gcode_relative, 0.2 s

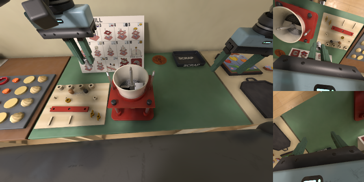R 420 -347 223, 0 -1 -100, 18 98 -1, 81. L 441 134 271, -1 -1 -100, 0 100 -1, 16. Base. Head -4 56. Camera 194 -5 451, 55 -4 -83, -7 -100 0

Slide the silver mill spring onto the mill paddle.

T2 G91 G1 X-3.6 Y-42.1 Z24.3 A0.0 B0.0 C0.0 S0.1
